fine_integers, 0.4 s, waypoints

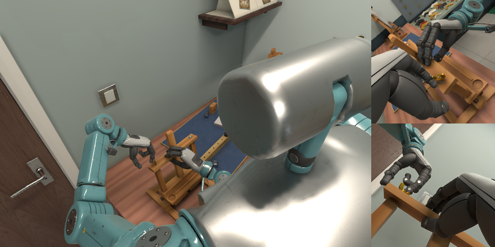R 464 48 1052, 79 49 -36, 33 15 93, 8, tips 15 36 123, 23 59 125, 7 59 125. L 473 144 1074, -19 3 -98, -6 100 4, 18, tips 15 -24 125, 15 -70 126, 6 -43 74. Base. Camera -80 253 1696, 68 -36 -64, -50 -86 -6
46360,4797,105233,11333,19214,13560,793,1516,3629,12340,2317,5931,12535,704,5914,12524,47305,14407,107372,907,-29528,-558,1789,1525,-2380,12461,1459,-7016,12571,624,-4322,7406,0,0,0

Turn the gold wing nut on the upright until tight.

46254,4820,104577,11390,19377,13447,0,1719,6139,11235,2054,4242,11824,496,4024,11529,47000,12206,107461,-653,-29607,-355,1857,1519,-2334,12462,1451,-7136,12471,615,-4333,7337,-2,-18,1
